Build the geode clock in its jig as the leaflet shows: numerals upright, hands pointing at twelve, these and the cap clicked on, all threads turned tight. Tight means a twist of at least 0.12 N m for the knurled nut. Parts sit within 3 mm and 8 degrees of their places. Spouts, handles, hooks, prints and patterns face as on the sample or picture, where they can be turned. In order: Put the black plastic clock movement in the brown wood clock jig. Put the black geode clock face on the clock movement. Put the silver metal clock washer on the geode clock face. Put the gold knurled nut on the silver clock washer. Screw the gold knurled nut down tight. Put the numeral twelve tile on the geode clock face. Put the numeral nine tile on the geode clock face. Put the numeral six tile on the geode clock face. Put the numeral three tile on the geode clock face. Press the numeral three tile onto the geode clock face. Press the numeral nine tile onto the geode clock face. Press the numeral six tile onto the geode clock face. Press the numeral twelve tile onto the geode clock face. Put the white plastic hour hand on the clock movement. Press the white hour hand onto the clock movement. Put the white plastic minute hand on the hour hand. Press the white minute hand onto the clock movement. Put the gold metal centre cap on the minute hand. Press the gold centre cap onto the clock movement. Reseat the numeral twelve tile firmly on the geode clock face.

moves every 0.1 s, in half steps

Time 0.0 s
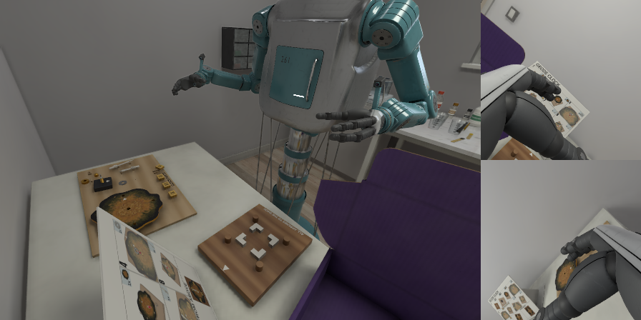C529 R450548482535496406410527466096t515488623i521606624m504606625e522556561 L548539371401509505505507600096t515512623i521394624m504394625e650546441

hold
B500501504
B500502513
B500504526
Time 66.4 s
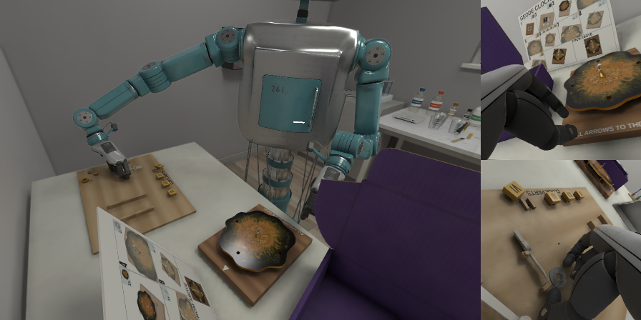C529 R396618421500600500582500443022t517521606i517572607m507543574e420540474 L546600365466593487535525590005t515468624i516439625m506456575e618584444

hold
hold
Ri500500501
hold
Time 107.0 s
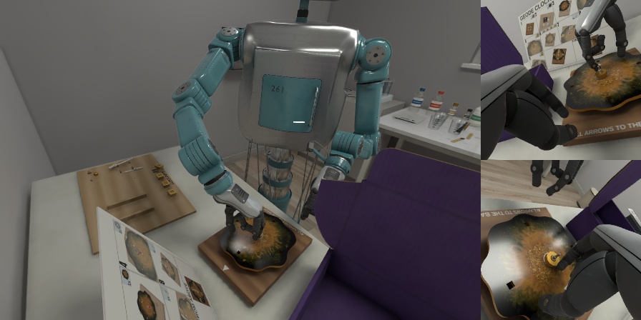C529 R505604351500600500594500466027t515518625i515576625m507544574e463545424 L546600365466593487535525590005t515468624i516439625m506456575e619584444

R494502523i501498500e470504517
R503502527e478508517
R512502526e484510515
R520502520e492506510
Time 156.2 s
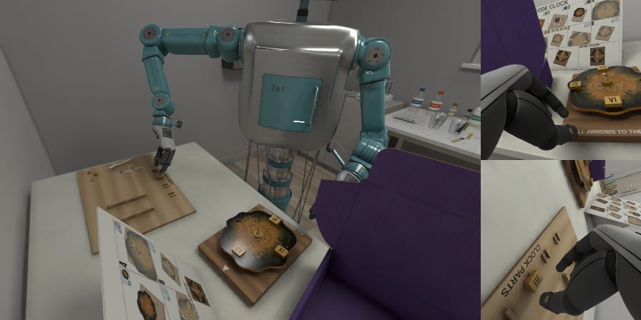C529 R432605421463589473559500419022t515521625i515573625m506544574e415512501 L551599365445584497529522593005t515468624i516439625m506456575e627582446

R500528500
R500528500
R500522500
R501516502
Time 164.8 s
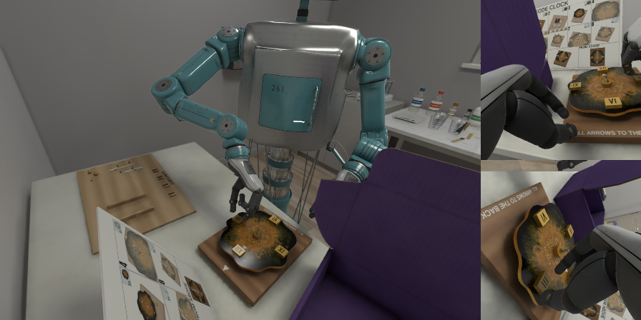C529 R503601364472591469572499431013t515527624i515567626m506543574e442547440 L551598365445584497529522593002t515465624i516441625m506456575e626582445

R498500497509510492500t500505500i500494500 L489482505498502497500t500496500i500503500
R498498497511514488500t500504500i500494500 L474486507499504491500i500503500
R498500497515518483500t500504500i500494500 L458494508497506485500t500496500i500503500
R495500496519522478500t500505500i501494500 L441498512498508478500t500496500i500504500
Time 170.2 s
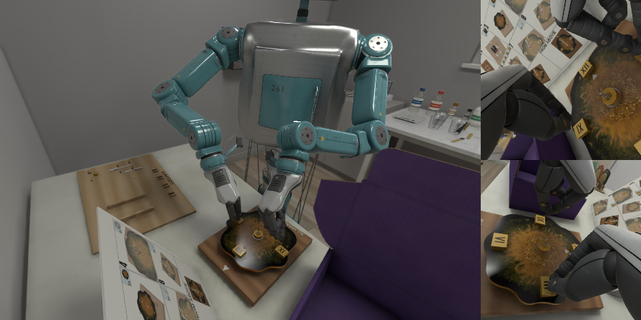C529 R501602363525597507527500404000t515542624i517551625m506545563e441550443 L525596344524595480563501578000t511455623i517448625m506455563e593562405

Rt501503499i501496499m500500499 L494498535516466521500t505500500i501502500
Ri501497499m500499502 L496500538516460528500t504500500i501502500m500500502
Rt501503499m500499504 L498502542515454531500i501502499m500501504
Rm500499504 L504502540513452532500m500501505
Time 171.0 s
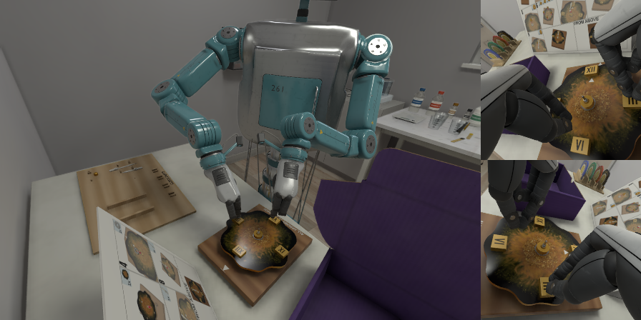C529 R501601363525597507527500404000t515538624i517550625m506543570e441550443 L525596360483599499503501600000t512457623i517447625m506456567e595573417

R502478496499496503500i500500499 L519506521500462529500e525524531
R501478490498490508500 L515512516498468523500e525518527
R503482486496484512500i500501500m500500499 L513518513498474518500i500501500e525512517
R506490480494478516500t500503498 L510522508498484511500t502498500e520508513
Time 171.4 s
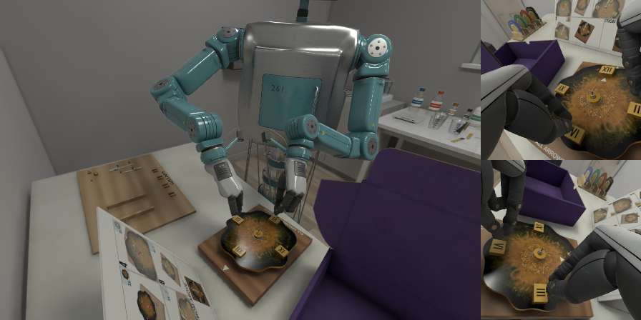C529 R501596361520598507533500406000t514538625i517549625m506544571e442547440 L527597364466594492478500598000t513458623i517447625m506456568e601577422

R507498474491472520500m500499500 L507526503499490506500e511508514
R508500468488466522500m500500501 L501522502499496503500
R507500467485460524500t500505499i501500500m500500499 L500516500
R509500466481458526500 L500510500
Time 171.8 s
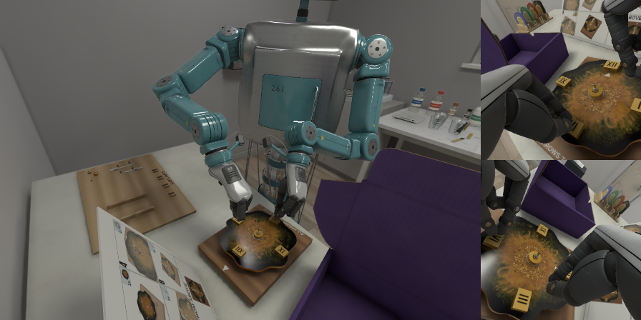C529 R502596354503600501556499417000t514538624i518549625m506544571e446544433 L528602364464593490474500597000t513458623i517447626m506456568e603578425

R508500464479458526500m500500498
R509502466477458524500
R507502467478458521500t500504499i499501500m500500499
R505502471479462519500t500503499
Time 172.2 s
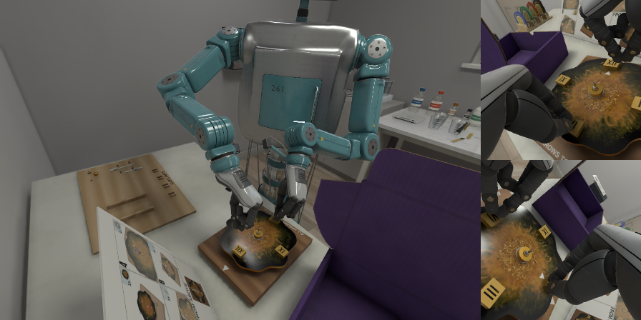C529 R503596346487598484579500438000t514538624i518549625m506544569e452541428 L528602364464593490474500597000t513458623i517447626m506456568e603578425

R503504475480468513500
R501512480482474509500i500501500
R502518484485480507500m500500501
R502522492492488505500
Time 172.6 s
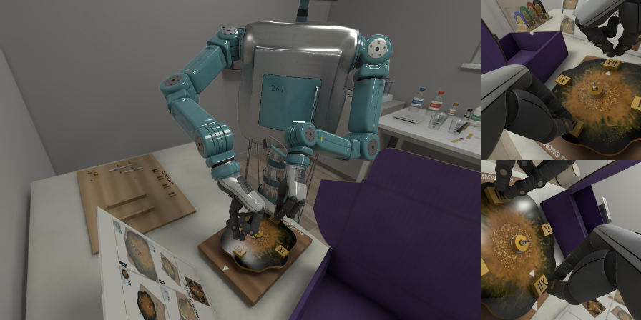C529 R504598341485594468589500455000t514538624i518549625m506544569e454542427 L528602364464593490474500597000t513458623i517447626m506456568e603578425

R501522494497494502500t500503498
R501518497498496501500m500500499
R500514500m500500499
R500514500 L500506500
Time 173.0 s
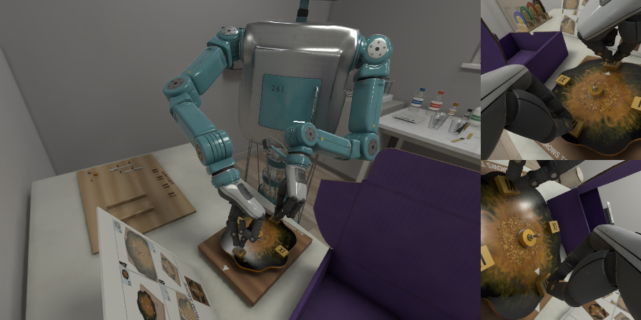C529 R504602340484593466591500459000t514538623i518549625m506544569e456544427 L528602364464593490474500597000t513458623i517447626m506456568e603578425

R498516501 L501514502
R498516501 L501516502
R498522504t501507498i501497498 L501522502t502494498i501506498
R497526502t501509498i501496498 L503528501t503489496i502512495m500500499
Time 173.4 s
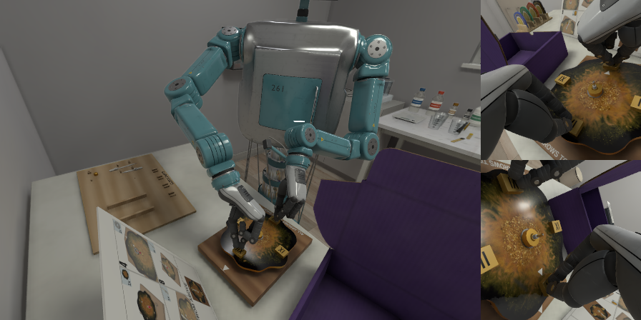C529 R504603340485592465591499459000t514537623i518548624m506544569e457544427 L528603365463592489474501597000t513457623i517447626m506456568e603578425

R497530502 L503530501m500500497
R494532502t502510498i500497498 L503534501i501512495
R492534503t502511498 L500536500m500500497
R492536503i500498499 L502536499t502490497m500499498
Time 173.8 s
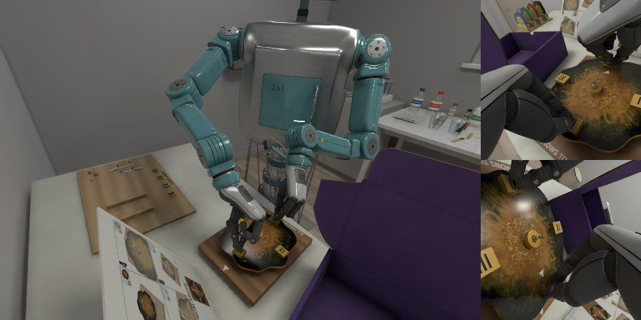C529 R504603341485592464591498459000t513535625i518544623m506544569e457545427 L528603365462592488474502597000t513456622i518448625m506456565e603578426

Rt502513497 Lm500499498
Lt503489497i501512495
Rt503513497
Ri500498499 Li501513495
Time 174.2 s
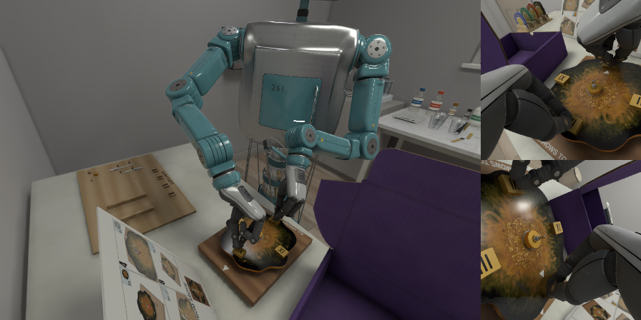C529 R504603341485592464591498458000t512535625i518543623m506544569e457545427 L528603365462592488474502597000t513455623i518447625m506455563e603579426

L503538498
hold
R491538501 L503540498
R491540501t504514497 L503544498
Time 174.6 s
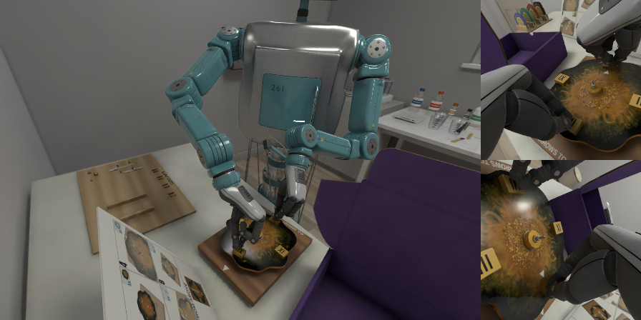C529 R505604341485592464591498458000t512535625i518542622m506544569e457545427 L528603365462592488474502597000t513455623i518447626m506455563e603579426

R491544501 L503546498
R492546503 L503550498
hold
hold
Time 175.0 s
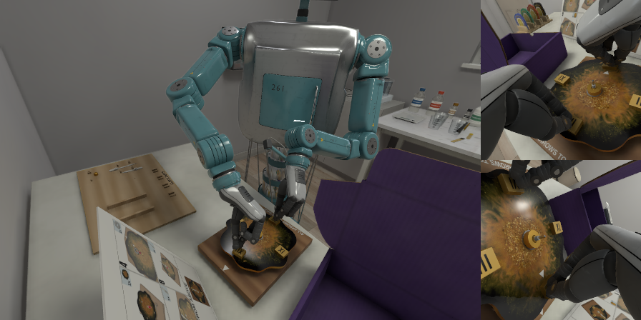C529 R505604340485592463591498458000t512535626i518542622m506544569e457545427 L528603365462592488474502597000t513454623i518447626m506455563e603579426

R491532501t504512496i500501500e500500500 L502536496t503492497i501511495
R493518500t504507497i499508502m500500502 L502522496t503501500i500504498m500501505
R494504499t503500498i497518504m500500505 L501508494t503510501i499495499m500502508
R494490499t503497499i497519504m500500505 L501494494t502513502i498492500m500501506
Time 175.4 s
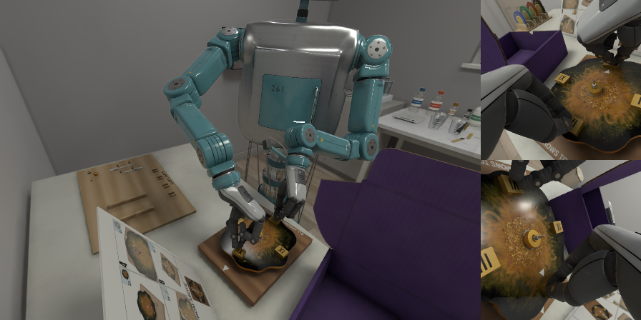C529 R504603341484593466591500459000t513535624i517547624m506543572e456544427 L528603365464593490474500597000t514458623i517445625m506457569e603579426

R496482498i497521503 L501484497t502513502m500499505
R499478498i498516500 L500476500m500499503
R501474502i499505498 L501476502t500503500e500492488
R501474502i500500499 L500478500t500499500m500500502
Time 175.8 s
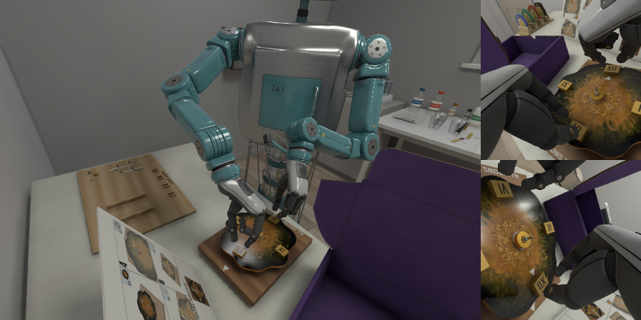C529 R504598340484593466591500458006t515532624i515564625m507544574e455542426 L528598365464593490474500597006t515469624i516439625m506456573e602578424

R500482500 L499488498t500499500
R500492500
R500500500i500499500 Lm500501501
R500508500
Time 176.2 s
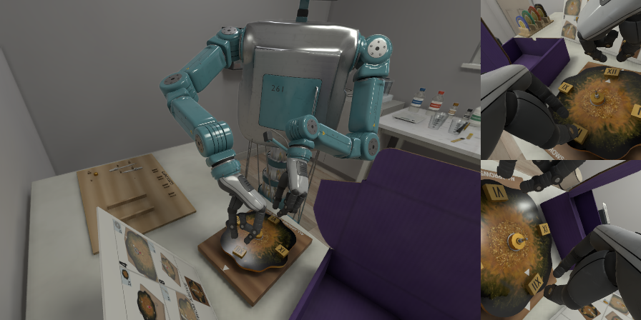C529 R504596340484593466591500458006t515532624i515562626m507544574e454541426 L528597364464593490474500597005t515468625i516439625m506456574e602577423

hold
R500504500
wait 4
Rt500496501i500506501
Rt500482503i499521503
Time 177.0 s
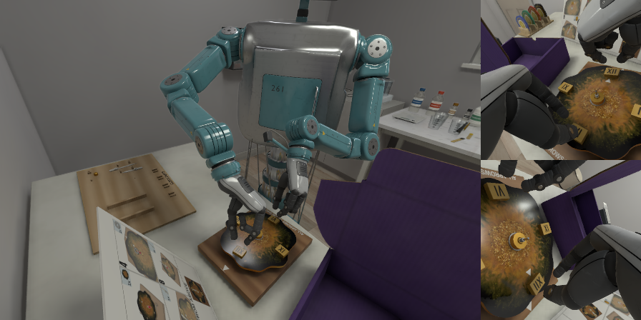C529 R504597340484593466591500458009t515530625i515565626m507544574e454541426 L528597364464593490474500597005t515468625i515439625m506457574e602577423

Rt500467501i499534500
Rt500463498i500536497
Rt500472496i501525495
hold
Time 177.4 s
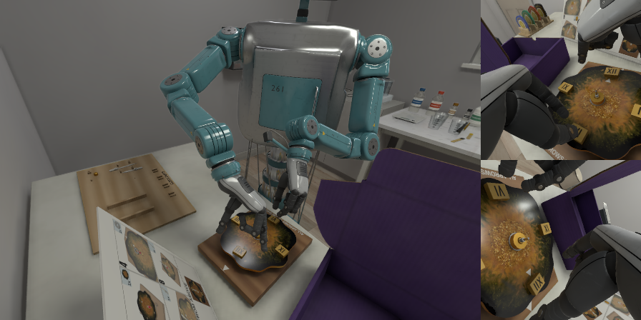C529 R504597340484593466591500458066t515492624i515603625m507544574e454541426 L528597364464593490474500597005t515468625i515439625m506457574e602577423

hold
Ri500503499
Rt500499500
Rt500504501i500499500
R495500503500502500500t500511501i500492501 L501498502
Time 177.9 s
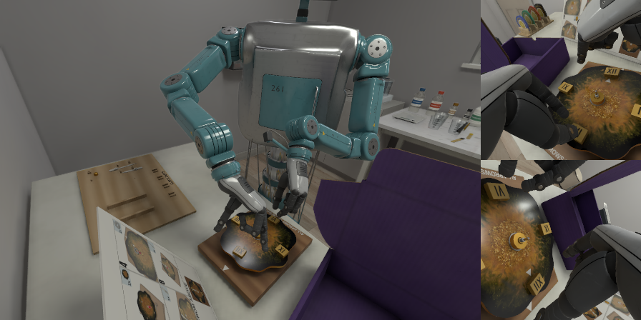C529 R504597340484593466591500458070t515488623i515603625m507544574e454541426 L528597364464593490474500597005t515468625i515439625m506457574e602577423

R488500510502502499500t500513501i500487501 L504494502499502498500
R472500523503504498500t501512500 L507490503496504498500
R458498534503506498500t500507500 L509488503495506496500
R440498551505510497500i500494490 L515488505491510494500
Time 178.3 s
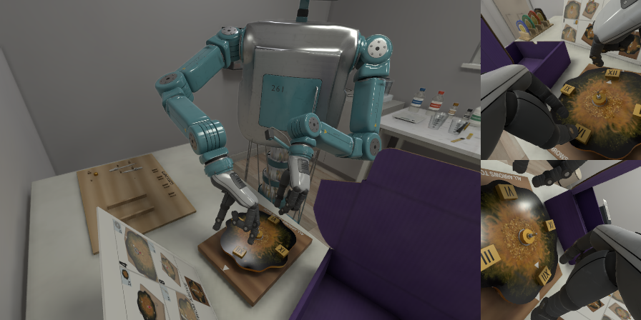C529 R498597345484593468590500456048t516504626i515590626m507544574e448541430 L529595365465593489477503597005t515468625i515439625m506457574e604577423

R425496565507512496500t500500497i500490484 L519492504489514490500
R412496574509512496500t500504493i500490483e421486570 L523498506486516490500
R407496577509514496500t501510486i501491490e426480577 L525502510485516491500
R406496580510514493500t500511484i501490496e432478582 L525508510485516491500
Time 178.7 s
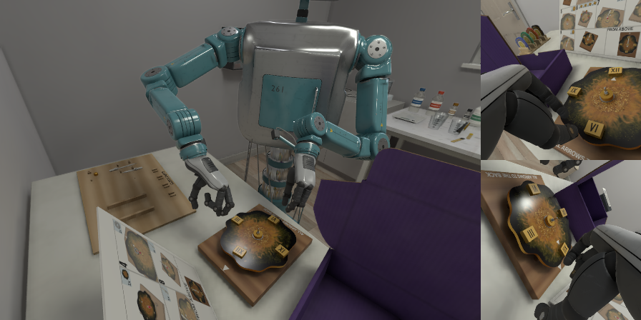C529 R480596360484595474585500447036t516509619i516577608m507544574e432539445 L534595366470594483488514598005t515468625i515439625m506457574e611577423

R405494581510514493500t500510488i501490499 L523512506486516493500
R405496581510514493500t501510494i501492500 L520516506488514493500
R405496578508514495500t501510498 L515516505491510497500
R404498579508514495500t501511499i500496500 L510512505493506497500
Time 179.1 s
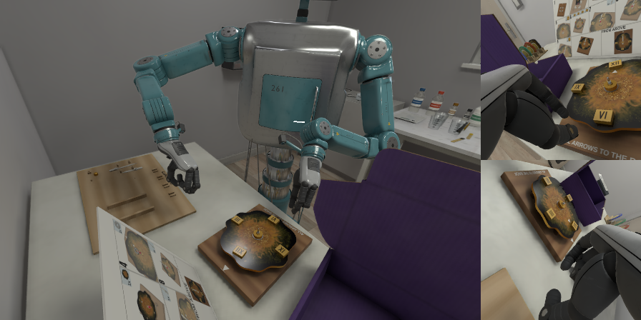C529 R460595378486597482579500439018t517522607i517567608m507544574e420533464 L539597367473593477499523597005t515468625i515439625m506457574e620577425

R405498581510514493500 L507510503496504498500
R405498581509514492500t500497499i501497499 L504506500
R404500579507516493500t500494500i500499500
R404500579507516493500t500501500
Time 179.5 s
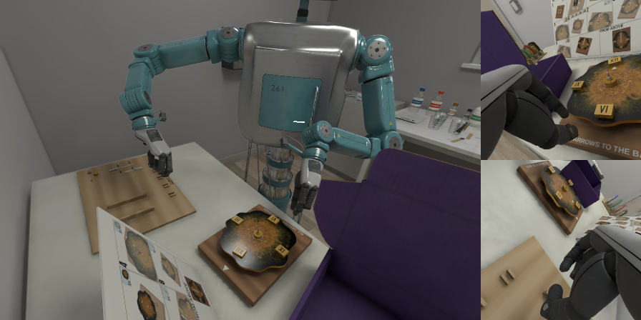C529 R440594396490599489572499430014t517525606i518564607m507544574e415525483 L540599368473593476501525597005t515468625i515439625m506457574e622577426

R404500579507514493500t501503500
R404502579507514493500
R405506581507514493500t500500499i500499500
R408514579507514493500t500502499i501497498m500500499
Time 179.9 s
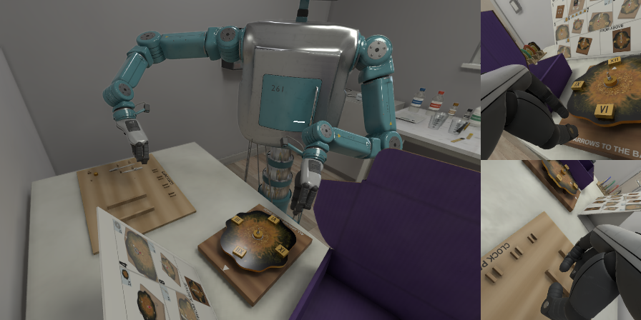C529 R419595413494600495564499423011t518528606i518564608m507544574e414516495 L540599368473593476501525597005t515468625i515439625m506457574e621577426

R412524574507514493500t500502501i500500499m500500501
R424536563506512494500t500502500i500498499m499500500
R440544551504508495500t500500501i499502501m500500501
R459546536502506496500t500501500i500501501
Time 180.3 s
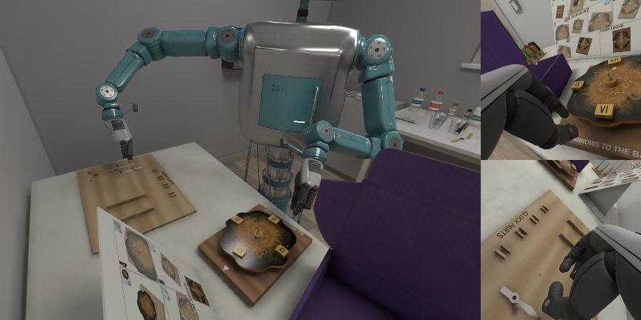C529 R403602427499600499557499418008t517529606i518562607m506544574e414515498 L540599368473593476501525597005t515468625i515439625m506457574e621577426

R474544522503504498500
R486534511
R495524503
R500514500
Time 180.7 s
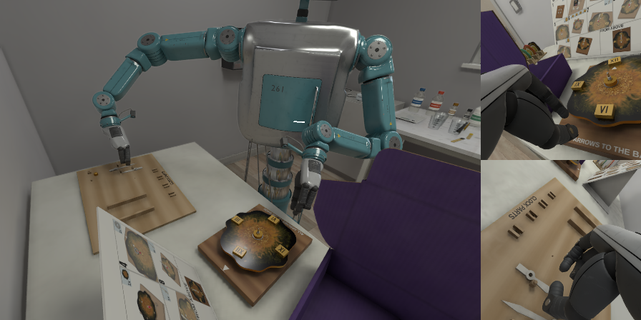C529 R399609430500600500555500417008t517530606i518564608m507544574e414519495 L540599367473593476501525597005t515468625i515439625m506457574e621577426

hold
hold
R500506500499500498500
R500512500497500499500
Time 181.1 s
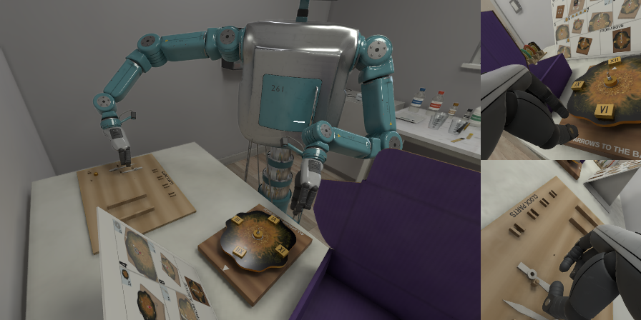C529 R399610430501600500555500417008t517530606i518564608m507544574e414520495 L540599368473593476501525597005t515468625i515439625m506457574e621577426

R500520500496500498500
R500524500496500498500
R500528500
R500528500
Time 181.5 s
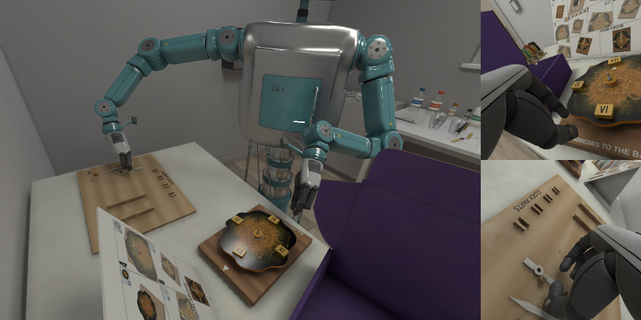C529 R399615430502600498555497417008t517530606i518564608m507544574e415523493 L540599368473593476501525597005t515468625i515439625m506457574e621577426

R502522499
R500514500
R500508500
hold
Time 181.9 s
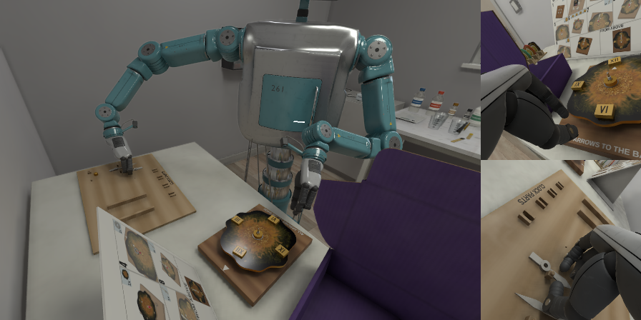C529 R399619430502600497555497417008t517530606i518564608m507544574e415526492 L540599368473593476501525597005t515468625i515439625m506457574e621577426

hold
Rt500505500i500495500
hold
hold
Ri500495500
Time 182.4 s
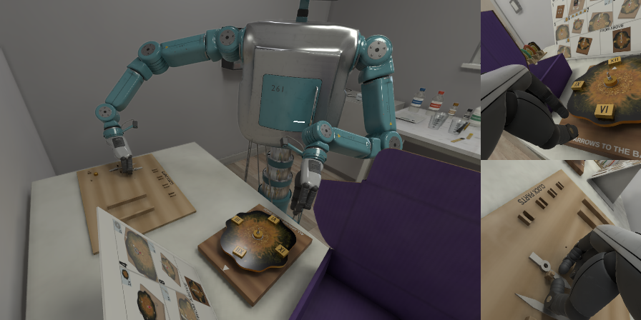C529 R399619430502600498555497417002t517535606i518559608m507544574e415526492 L540599368473593476501525597005t515468625i515439625m506457574e621577426

hold
Rt500501500i500495500
Rt500499500i500500501
Rt500500499i500499499m500500499
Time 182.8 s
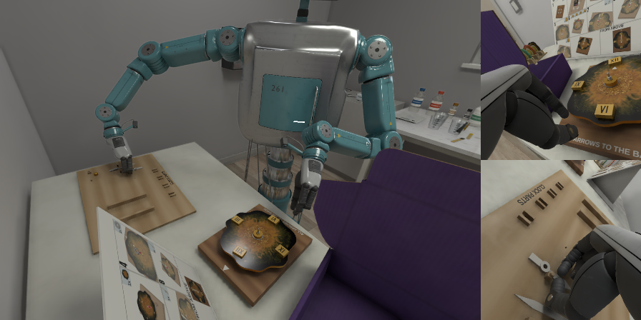C529 R399618430502600497555497417000t517535606i519556608m507544574e415526492 L540599368473593476501525597005t515468625i515439625m506457574e621577426

Rt501502498i501498498m500500497
Rt501503499i501496498
Rm500500497
Rt500503499m500500497
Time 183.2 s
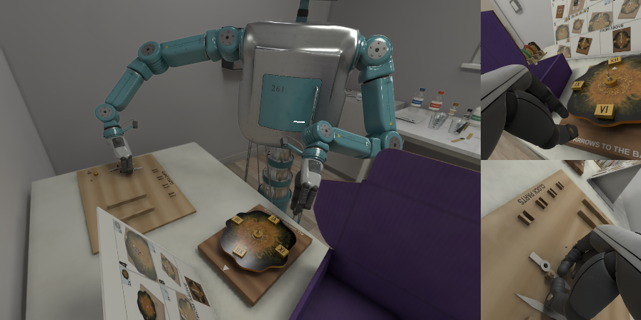C529 R399619430502600497555497417000t518535606i519556607m507544571e415526492 L540599368473593476501525597005t515468625i515439625m506457574e621577426

Rm500500497
Rm500500497
Rm500500497
R498496501
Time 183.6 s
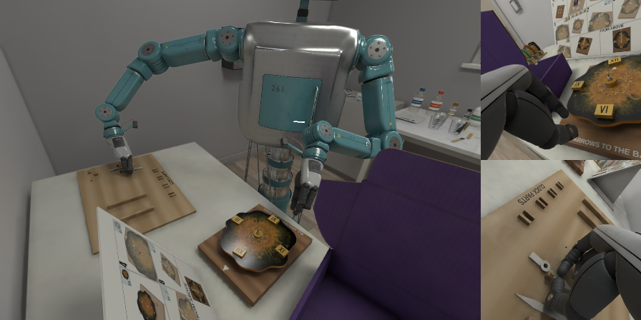C529 R399618430502600498555497417000t518535606i519556608m507544567e415526492 L540599368473593476501525597005t515468625i515439625m506457574e621577426

R498488501m500500497
R502472499
R505458497
R514446489
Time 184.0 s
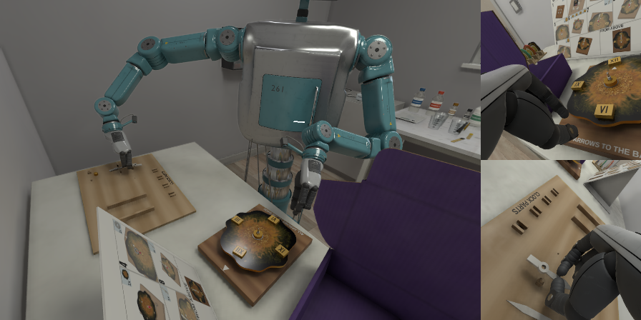C529 R400612429501600498555497417000t518535606i519556608m507544565e415522494 L540599368473593476501525597005t515468625i515439625m506457574e621577426

R528438477500498500500
R545436466500496500500
R560440456500494500500
R576448444501494497500
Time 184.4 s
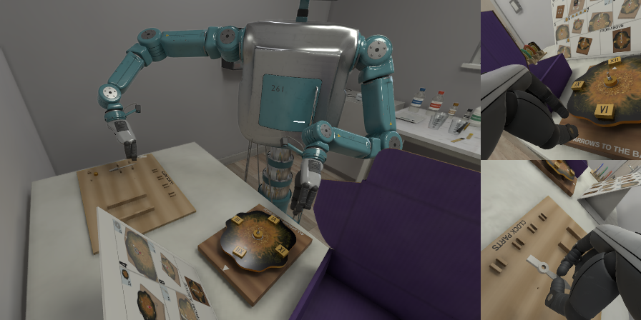C529 R411599422501600498558498419000t518535606i519556608m507544565e414515497 L540599368473593476501525597005t515468625i515439625m506457574e621577426

R586460435501494497500
R594474427502492499500
R595488426500492500500e499530458
R596496428499492498500e500532445
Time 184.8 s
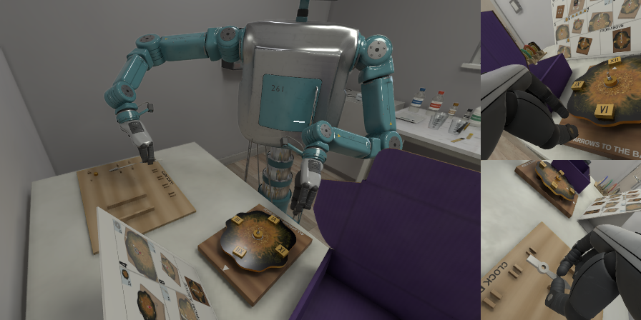C529 R431594406502600498562498422000t518535606i519556608m507544565e414519491 L540599368473593476501525597005t515468625i515439625m506457574e621577426

R596498428499492498500
R596502428500494500500
R596500428500494500500
R596500428500492500500
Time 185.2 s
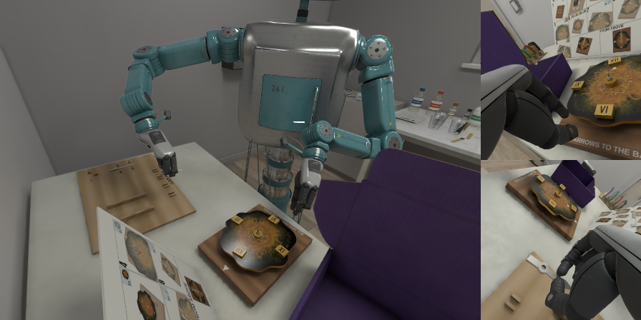C529 R451594391502600499567498426000t518535606i519556608m507544565e416527477 L540599368473593476501525597005t515468625i515439625m506457574e621577426

R596500428502492499500
R596500428500494500500
R596500428500494500500e539524410
R596500428500492500500e548518409
